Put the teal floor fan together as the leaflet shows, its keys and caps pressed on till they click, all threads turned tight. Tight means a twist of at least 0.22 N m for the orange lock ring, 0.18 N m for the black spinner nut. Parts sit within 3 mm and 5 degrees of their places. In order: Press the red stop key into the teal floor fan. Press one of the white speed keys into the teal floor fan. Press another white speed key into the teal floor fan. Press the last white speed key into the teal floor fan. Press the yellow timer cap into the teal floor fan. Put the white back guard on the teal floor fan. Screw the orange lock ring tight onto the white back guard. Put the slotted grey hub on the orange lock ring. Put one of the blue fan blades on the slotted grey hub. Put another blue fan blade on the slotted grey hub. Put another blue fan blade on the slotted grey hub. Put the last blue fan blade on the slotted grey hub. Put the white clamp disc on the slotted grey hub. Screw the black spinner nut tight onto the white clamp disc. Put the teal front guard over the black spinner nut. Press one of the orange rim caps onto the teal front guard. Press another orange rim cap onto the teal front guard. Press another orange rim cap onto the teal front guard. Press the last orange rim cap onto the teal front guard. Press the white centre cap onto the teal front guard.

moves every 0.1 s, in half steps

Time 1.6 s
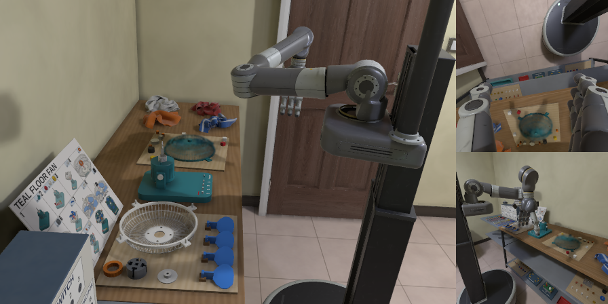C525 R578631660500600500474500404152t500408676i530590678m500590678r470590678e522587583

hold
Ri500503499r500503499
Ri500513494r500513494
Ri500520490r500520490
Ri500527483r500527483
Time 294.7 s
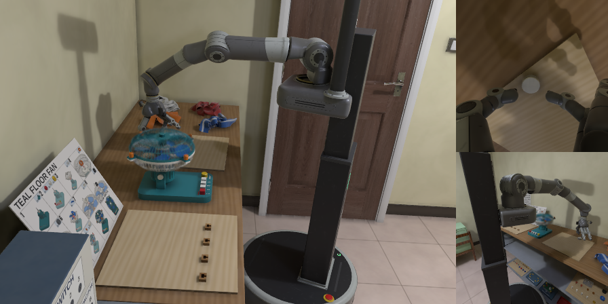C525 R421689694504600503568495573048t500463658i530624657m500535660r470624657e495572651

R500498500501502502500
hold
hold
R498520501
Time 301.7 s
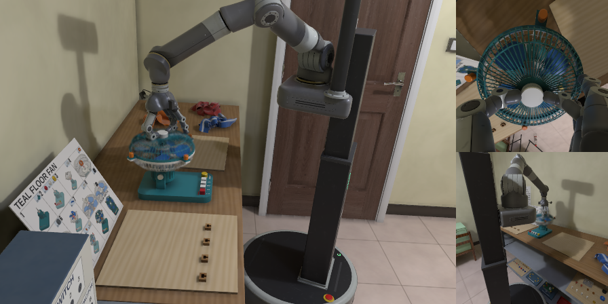C525 R447645589502600504562496578035t500470657i530597675m500528659r470597676e531527585

Rm500481493
R503514501
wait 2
R503512501t500506498i500499500m500490497r500499500
R503508501t500500501i500499500m500499500r500499500
R503494501t500499500i500501500m500501500r500501500
R505474502t500497500i500500501m500502500r500500501
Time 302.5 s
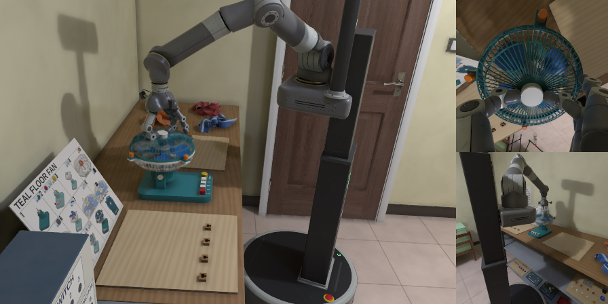C525 R447644589502600504562496578038t500469657i530597675m500530659r470597675e532527585

R519448509t500497500m500503500
R539430517t500495503i500507496m500507506r500507496
R565426525t500491512i500514491m500515519r500517489
R581430533t500486518i500520487m500514517r500519488
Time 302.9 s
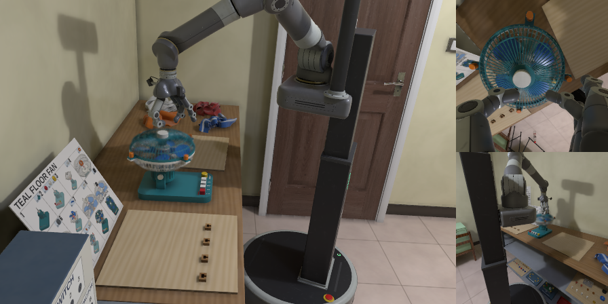C525 R456631592501600503562497578052t500463661i530604672m500538668r470604672e541514588

R579440532t500488514i500516489m500509510r500515489
R568452528i500512491r500511491
R550466521i500508494r500505496
R535478513
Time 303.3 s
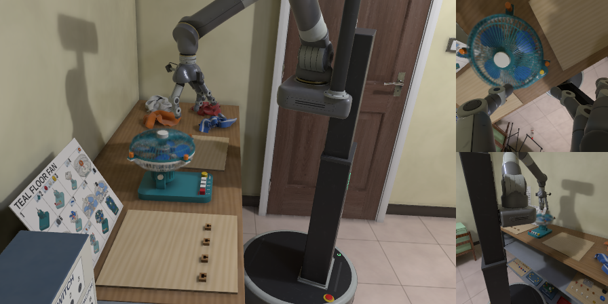C525 R471620598501600502562498579075t500450677i530622659m500548678r470618663e555500594

R517488508t500500499i500503498
Rr500505496
R500500500r500504496
Ri500501499
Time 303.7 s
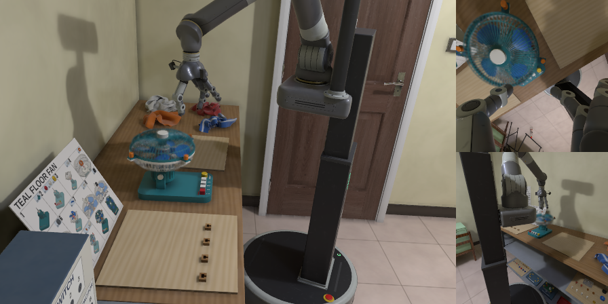C525 R473619599501600503562497578074t500450676i530623658m500548678r470622659e556499595

hold
hold
hold
hold
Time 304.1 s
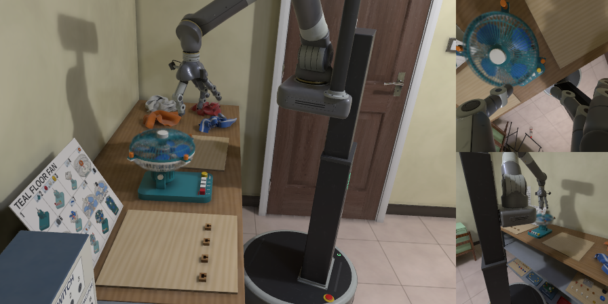C525 R473619599502600503562497578074t500450676i530623659m500548678r470625657e556499595

hold
hold
hold
hold
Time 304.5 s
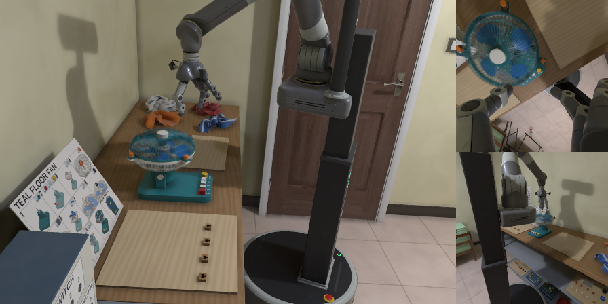C525 R473619599502600503562497578074t500450676i530623659m500548678r470625657e556499595

done
